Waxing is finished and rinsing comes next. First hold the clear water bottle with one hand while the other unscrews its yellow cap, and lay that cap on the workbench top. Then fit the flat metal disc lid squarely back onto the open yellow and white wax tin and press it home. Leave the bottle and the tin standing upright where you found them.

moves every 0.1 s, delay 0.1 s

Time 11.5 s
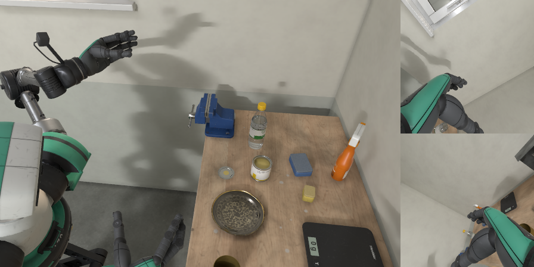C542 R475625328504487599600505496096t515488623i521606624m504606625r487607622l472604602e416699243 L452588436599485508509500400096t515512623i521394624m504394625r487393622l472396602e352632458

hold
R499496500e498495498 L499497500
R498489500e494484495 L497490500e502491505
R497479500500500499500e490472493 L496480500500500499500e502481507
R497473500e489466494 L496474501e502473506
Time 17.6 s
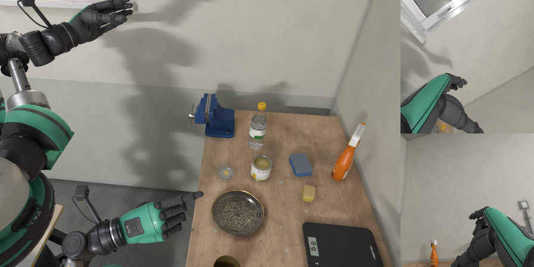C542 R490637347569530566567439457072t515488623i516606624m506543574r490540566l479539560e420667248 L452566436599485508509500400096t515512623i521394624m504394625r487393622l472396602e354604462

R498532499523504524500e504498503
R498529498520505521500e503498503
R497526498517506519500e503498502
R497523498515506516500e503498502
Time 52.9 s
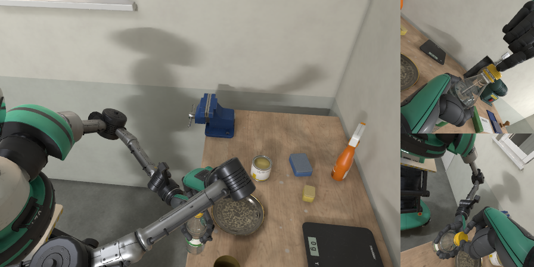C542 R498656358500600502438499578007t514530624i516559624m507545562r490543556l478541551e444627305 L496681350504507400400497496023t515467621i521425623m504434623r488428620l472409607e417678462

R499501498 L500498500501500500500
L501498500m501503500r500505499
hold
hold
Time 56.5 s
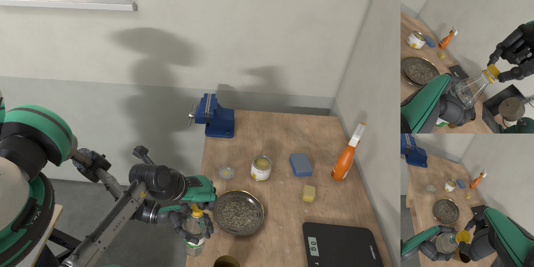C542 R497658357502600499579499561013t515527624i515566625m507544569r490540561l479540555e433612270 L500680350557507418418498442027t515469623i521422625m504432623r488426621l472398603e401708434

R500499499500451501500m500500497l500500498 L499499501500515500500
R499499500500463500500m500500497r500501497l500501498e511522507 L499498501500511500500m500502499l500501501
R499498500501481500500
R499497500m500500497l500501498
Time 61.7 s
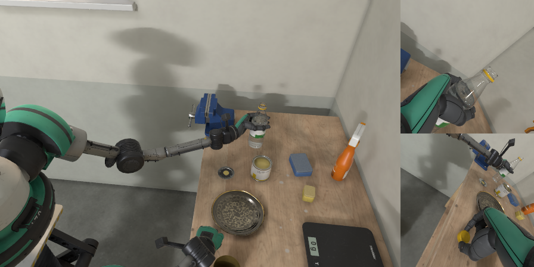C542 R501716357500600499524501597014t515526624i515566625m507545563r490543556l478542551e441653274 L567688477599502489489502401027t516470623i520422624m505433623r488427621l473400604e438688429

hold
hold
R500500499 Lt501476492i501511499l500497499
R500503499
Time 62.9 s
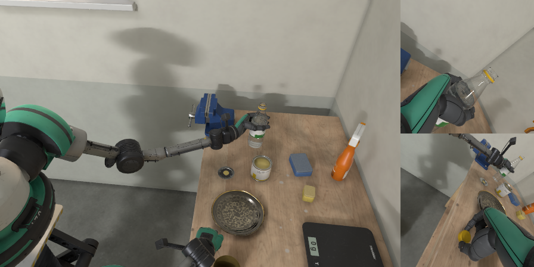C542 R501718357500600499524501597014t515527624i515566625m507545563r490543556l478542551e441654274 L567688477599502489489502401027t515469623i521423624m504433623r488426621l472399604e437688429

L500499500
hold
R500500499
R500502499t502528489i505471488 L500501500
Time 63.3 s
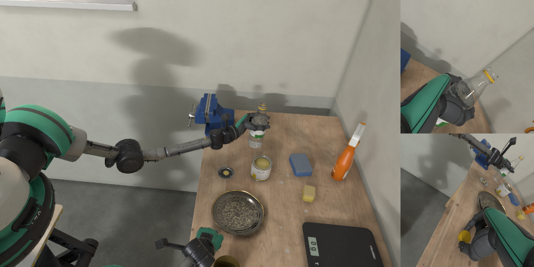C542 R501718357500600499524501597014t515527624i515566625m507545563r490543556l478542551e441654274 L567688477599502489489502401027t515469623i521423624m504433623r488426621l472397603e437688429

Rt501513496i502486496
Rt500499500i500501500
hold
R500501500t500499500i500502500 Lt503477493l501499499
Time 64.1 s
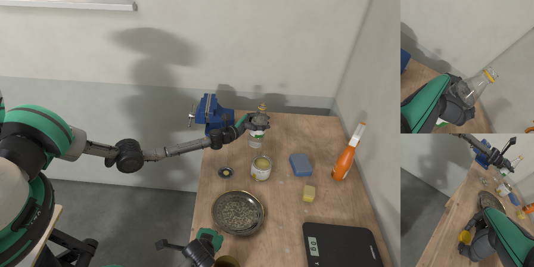C542 R501718357500600499524501597020t515522624i515569625m507545563r490543556l478542551e441654275 L567688477599502489489502401027t516469623i522423624m504433623r488427621l473398603e438688429

Rt500497500i500510500m500501507r500498507l501498506
Ri500507500m500500506r500499504l500499503 L501502500t501479494i499510500
Rm500500505r500500504l500500503 Lt500490498i500504500m500502500r500501500
R500500500i500503501m500499504r500500502l500500502 Lt500501500i501500500m500499500r500499500
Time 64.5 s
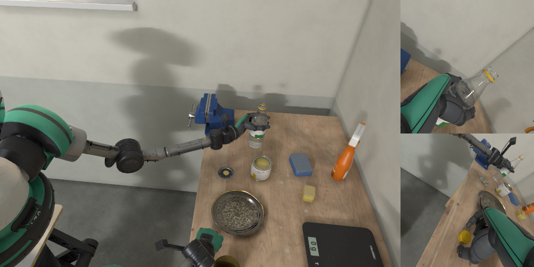C542 R501718357500600499524500597029t515518624i515579625m507544572r490541563l478540557e441654275 L567688477599502489489503401028t516470623i521422624m504433623r488427621l472398604e438687429

Ri500501501r500500502l501499502 Li501500500l500499499
Ri500500501r500500502l501499502 Lt500500499i500499500m500498500r500498500l500498499
Ri500499500r500500502 L500501499t499499500i499499500m500498500r500497500l500497498
Ri500499500r500499501 Lt499501500i499497500m500496500r500496500l499496497
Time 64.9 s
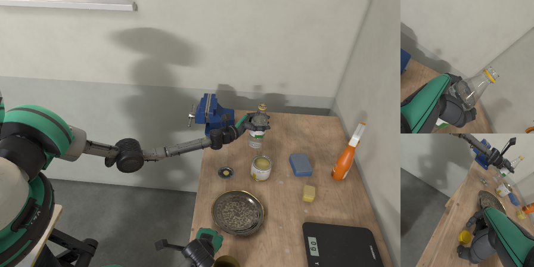C542 R501718357500600500524500597028t515518624i515579626m507544574r490541565l479539559e441654274 L567689477599503489489503401034t517474623i522419624m504431623r488424621l473397603e438687429

Ri500498500r500499501 Lt499514501i499491501m500487501r500491501
R500500500 Lt498524501i499484501m500482502r500488501
Ri500497500 Lt499530500i499480500m500479502r500483500
Lm500481501r500485500l498497498
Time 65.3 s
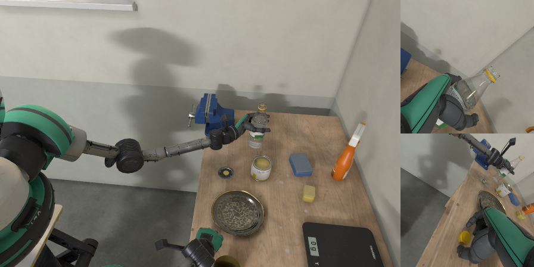C542 R501718357500600499524500597028t515518624i515578626m507544574r490540566l479539559e441654274 L567689477599503489489502401074t515496625i521402626m504412625r488411622l473397603e438688429

Ri500497500 Li500493499r500488500l498496498
Lt500503500i501498499
L500499500
Ri500498499 Ll500501500
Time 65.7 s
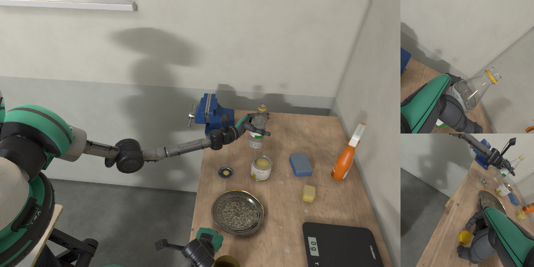C542 R501718357500600499524500597027t515518624i515577626m507544574r490540566l479539559e441654274 L567689477599503489489502401094t515507624i521397625m504400626r488399622l471394601e438688429

Li500497499
R500499500
R500493500 Li500495498
R500486500 Li500498499
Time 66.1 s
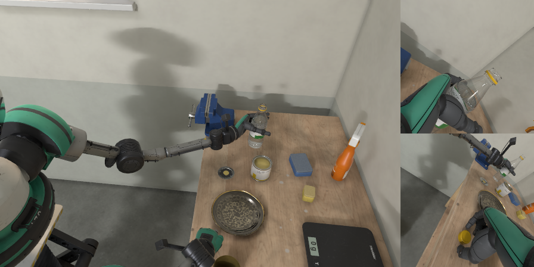C542 R501718357500600499524501597026t515518624i515575625m507544574r490540566l479539559e441654274 L567689477599503489489502401094t515507624i521395625m504400626r488399622l472398604e438688429

R499476500i500500501 Li500499500
R496467499 Li500499500l500496498
R491462496502500497500
R485461492504500492500e489480470 Ll499496497
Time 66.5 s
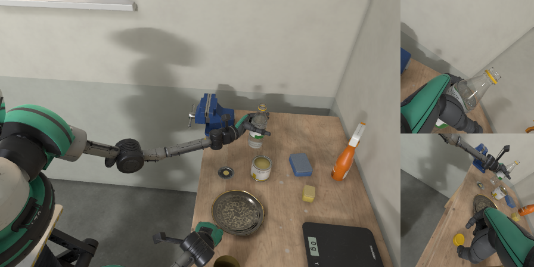C542 R500706356502600500524499597026t515518624i515575626m507544574r490540566l479539559e440649271 L567689477599503489489502401094t515507624i521395625m504400626r488399622l472396602e438688429

R477465488506500487500e482481460 Ll499499499
R471467485507500484500e475483455
R466469484508500483500
R465469484508499483500
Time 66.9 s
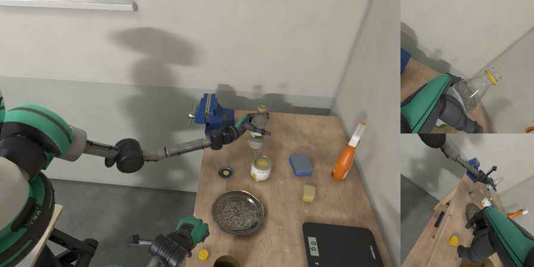C542 R490692351523597509523486596026t515518624i515575626m507544574r490540566l479539559e430642253 L567689477599502489489502401094t515507624i521396625m504400626r488399622l472398603e438687429

R469474487507499486500
R477480490506499489500 Ll499496498
R487489494503500494500
R494496498501500498500
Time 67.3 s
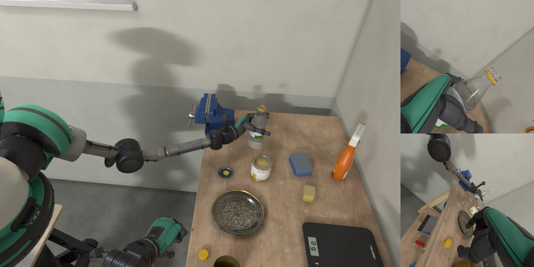C542 R481683347538591517519474595026t515518624i515575626m507544574r490540566l479539559e420641242 L567689477599502489489502401094t515507624i521396625m504400626r488399622l472396602e438687429

Ll500499500
hold
hold
Li500498499
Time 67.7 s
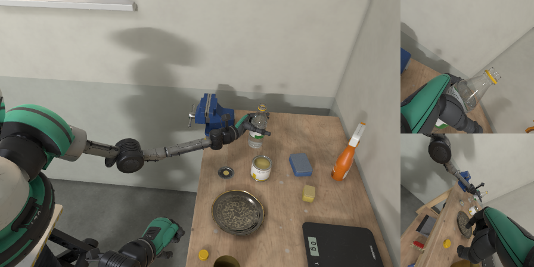C542 R481683347538591517519474595026t515518624i515575626m507544574r490540566l479539559e420641242 L567689477599503489489502401094t515507624i521396625m504400626r488399622l472395602e438687429

hold
R501500500 Ll500501500
hold
Li500496499l500501501
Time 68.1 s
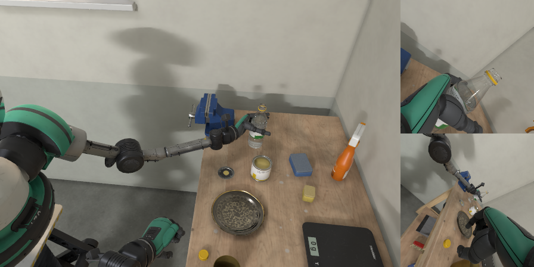C542 R481683347538591517519474595026t515518624i515575626m507544574r490540566l479539559e420641242 L567689477599503489489502401093t515507624i521397625m504400626r488399622l472396602e438687429

Ll501502502
R500500499 Li499496498l501503502
Ll500502501
hold
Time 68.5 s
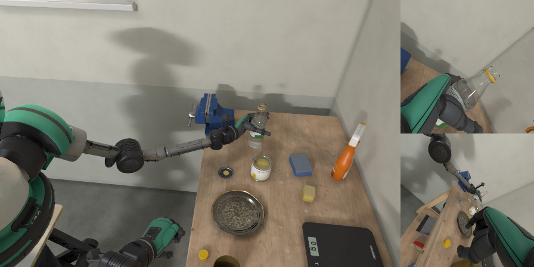C542 R481683347538591517519474595026t515518624i515575626m507544574r490540566l479539559e420641242 L567689477599503489489502401095t515507624i520393623m504400626r488399622l472398604e438687429

Li500501501l500501501
Li501502501l500502501
hold
Li501502501l500501500
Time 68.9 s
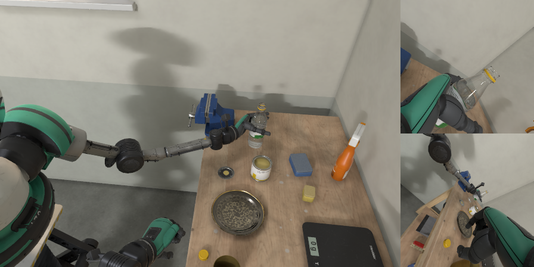C542 R481683347538591517519474595026t515518624i515575626m507544574r490540566l479539559e420641242 L567689477599503489489502401095t515507624i521394624m504400626r488399622l472399604e438687429

L498499500
L495499501l500500501
L487498504l500502501
L477496507
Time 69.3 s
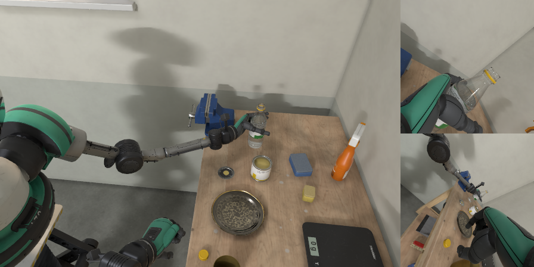C542 R481683347538591517519474595026t515518624i515575626m507544574r490540566l479539559e420641242 L565689477599503489489502401094t515507624i522395625m504400626r488399622l472400605e435690429

L469493507l500501501
L463490505500500499500i500501500e459521526
L462489502500501501500i499502501e457515530
L464489497502502504500i500502501l500499499e456507534
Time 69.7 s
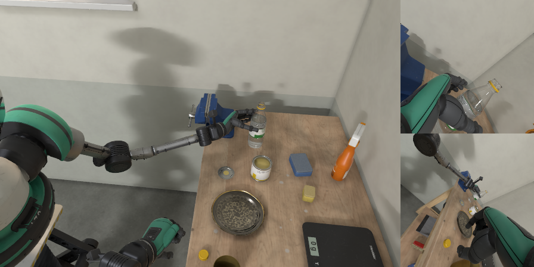C542 R481683347538591517519474595026t515518624i515575626m507544574r490540566l479539559e420641242 L553686479599502489489502401093t515507624i521397625m504400626r488399622l472401605e424696436

R500499500 L469488490505506508500i500503501e459494542
L474489482507510514500i500503500e464479551
L479491475509513519500e471465554
L483493470510514521500e480455551
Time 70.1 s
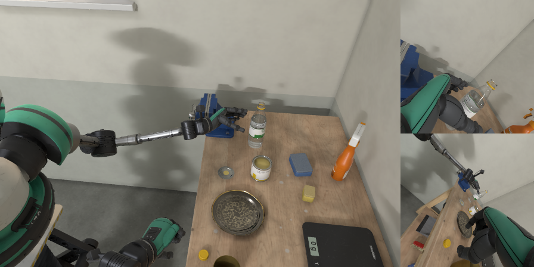C542 R481683347538591517519474595026t515518624i515575626m507544574r490540566l479539559e420641242 L541682473596518481479507402091t515507624i521402627m504400626r488399622l473403606e408695452

L486497468511514522500t500495500i500498499m500504500r500505500l499504502
L487500469511514522500i500503498r500510500
L487504470511515522500t500495500i500503498m500504500r500504500
L488507472511515522500t500496500i500504498m500505500r500504500
